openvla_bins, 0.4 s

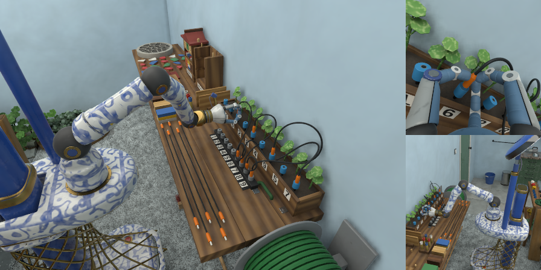R 178 -119 1149, 95 -21 23, 31 50 -81, 6, tips 0 -13 132, 7 8 132, -4 8 131. Base. Camera 750, -3 -79 -61

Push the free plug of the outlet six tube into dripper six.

128 133 131 128 128 128 36 128 128 128 128 128 128 128 128 128 128 128 128
